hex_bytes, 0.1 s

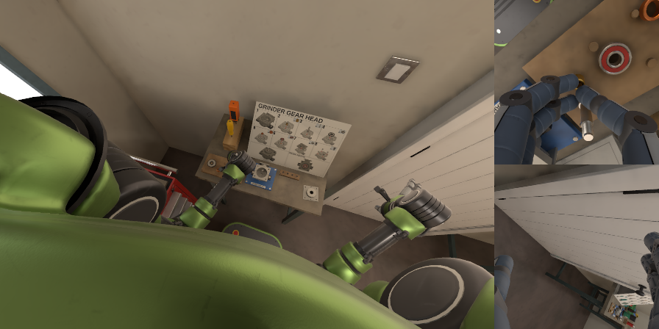R 544 676 172, 59 64 48, 50 -77 41, 126, tips 0 -75 146, 12 74 147, -12 74 147. L -51 872 357, 0 100 0, -50 0 87, 0, tips 0 8 145, 12 -7 147, -12 -5 146. Base. Head 20 66. Camera 918, 0 91 41, 100 0 0

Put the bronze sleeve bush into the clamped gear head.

8008008008008008000008008008008008008008008008008008007AA800800800FFF800800800800800800800800800800800800800800
